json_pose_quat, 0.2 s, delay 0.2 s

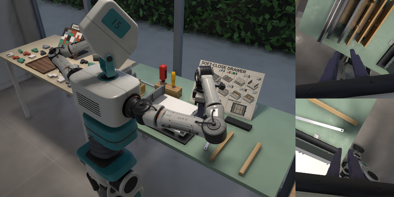R 330 -360 214, 0 0 -100, -94 -35 0, 18. L 330 360 213, 0 0 -100, 65 -76 0, 32. Base. Camera -591 -861 1027, 61 57 -56, 66 -75 -4
{"right": {"position": [0.330, -0.360, 0.214], "rotation": [0.001, -0.822, 0.570, 0.002], "gripper": 0.018}, "left": {"position": [0.330, 0.360, 0.213], "rotation": [0.002, -0.938, -0.347, 0.001], "gripper": 0.032}, "base": [0.000, 0.000, 0.000]}

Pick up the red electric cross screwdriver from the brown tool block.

{"right": {"position": [0.330, -0.361, 0.214], "rotation": [0.000, -0.822, 0.570, 0.003]}, "left": {"position": [0.331, 0.360, 0.213]}, "base": [0.000, 0.000, -0.147]}
